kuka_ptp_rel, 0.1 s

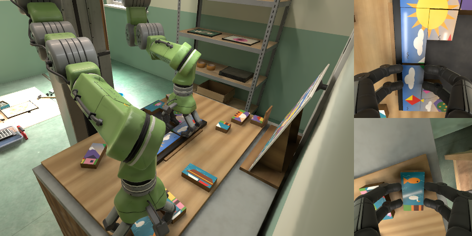R joints 15 49 27 16 144 112 -123, 669 -352 875, 0 0 -100, -31 -95 0, 41, tips 18 -28 131, 18 29 131, -18 29 131, -18 -29 131. L joints -27 6 82 9 41 -120 68, 524 -30 885, 0 0 -100, -100 0 0, 38, tips 18 27 130, 18 -27 130, -18 -27 130, -18 27 130. Torso joints 685. Base. Camera 858 -512 1323, -49 68 -55, 79 61 5

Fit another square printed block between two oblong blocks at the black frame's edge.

R: PTP_REL {A1 0.00, A2 0.05, A3 -0.07, A4 -0.01, A5 0.02, A6 -0.03, A7 0.01}
R: GRIP(34.0)
R: SET_middle({middle_x 0.0, middle_y -1.7, middle_z 0.3})
R: SET_ring({ring_x 0.0, ring_y 1.4, ring_z 0.4})
L: GRIP(42.1)
L: SET_thumb({thumb_x 0.0, thumb_y 1.1, thumb_z 0.1})
L: SET_index({index_x 0.0, index_y -1.1, index_z 0.1})
L: SET_middle({middle_x 0.0, middle_y -1.1, middle_z 0.1})
L: SET_ring({ring_x 0.0, ring_y 1.0, ring_z 0.1})
